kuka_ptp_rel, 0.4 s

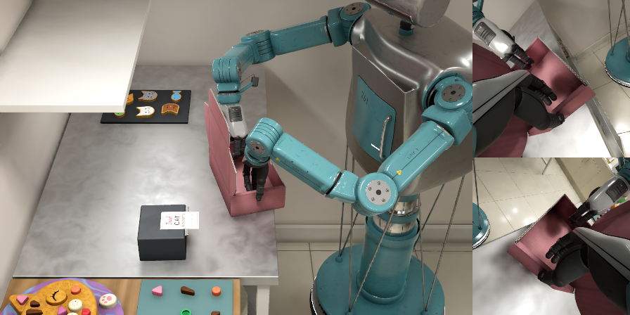R joints 76 29 -63 92 80 -82 -29, 510 -97 939, 3 -21 -98, 10 97 -21, 29, tips 16 24 125, 21 69 125, 4 69 125. L joints 68 20 -46 84 71 -96 -47, 527 97 938, 7 20 -98, 7 98 21, 30, tips 15 -24 124, 21 -69 125, 4 -69 126. Torso joints 281. Base. Camera 1033 1270 2015, -29 -74 -60, -93 36 0

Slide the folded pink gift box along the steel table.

R: PTP_REL {A1 -0.01, A2 0.03, A3 0.01, A4 0.10, A5 -0.01, A6 -0.01, A7 0.06}
R: GRIP(25.3)
L: PTP_REL {A1 -0.02, A2 0.03, A3 0.01, A4 0.11, A5 0.00, A6 -0.02, A7 0.06}
L: GRIP(27.0)
SET_base({forward 5.6, left -10.1, turn_left 1.58})
